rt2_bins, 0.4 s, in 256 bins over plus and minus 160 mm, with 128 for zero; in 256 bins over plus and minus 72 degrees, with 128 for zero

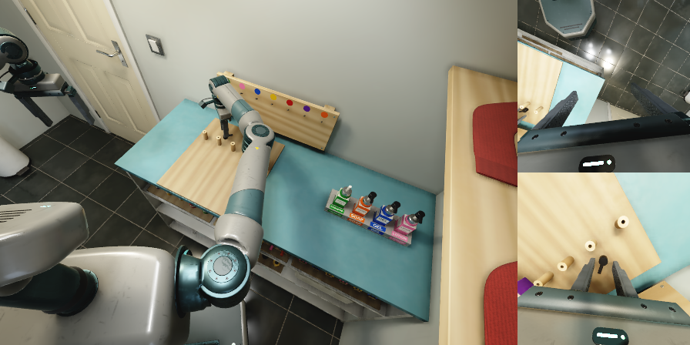R 802 -231 56, 0 0 -100, 97 23 0, 42. L 640 290 307, 0 0 -100, 0 100 0, 128. Base. Camera -26 -279 894, 56 -9 -82, -11 -99 4

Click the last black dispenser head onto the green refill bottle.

0 128 127 126 128 128 128 172 128 128 128 128 128 128 0 128 128 128
